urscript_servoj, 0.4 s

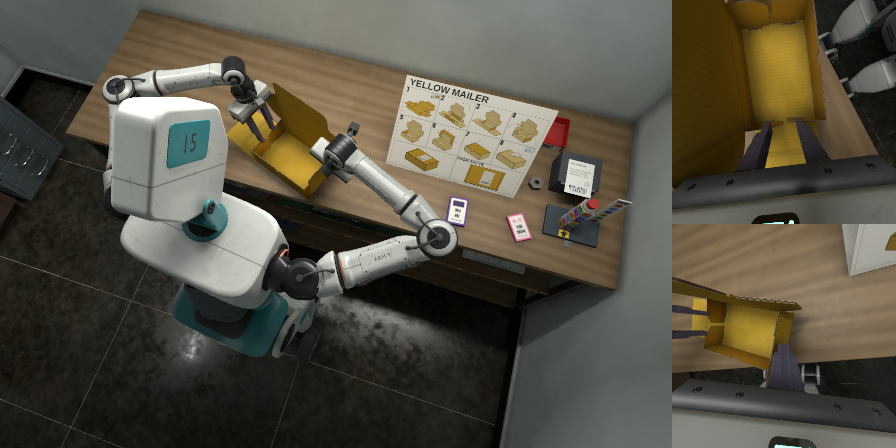R joints 99 54 -86 126 -84 77 -93, 400 -129 932, 18 28 -94, -21 -93 -31, 0. L joints 94 38 -91 95 -78 84 -47, 470 126 878, -5 -19 -98, -97 25 0, 45. Torso joints 284. Base. Camera -85 -419 2035, 29 17 -94, 41 -91 -4
servoj([1.7317, 0.9381, -1.5059, 2.1936, -1.4699, 1.3477, -1.6277]) # right
rq_move(255) # right
servoj([1.6340, 0.6657, -1.5850, 1.6666, -1.3691, 1.4587, -0.8270]) # left
rq_move(166) # left
set_torso([0.284])
set_base([0.000, 0.000, 0.0000])

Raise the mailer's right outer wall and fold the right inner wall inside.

servoj([1.7404, 0.8812, -1.5117, 2.1664, -1.4735, 1.3725, -1.5998]) # right
servoj([1.6213, 0.6607, -1.5936, 1.6640, -1.3728, 1.4548, -0.8288]) # left
rq_move(165) # left
set_base([0.000, 0.000, -0.0001])
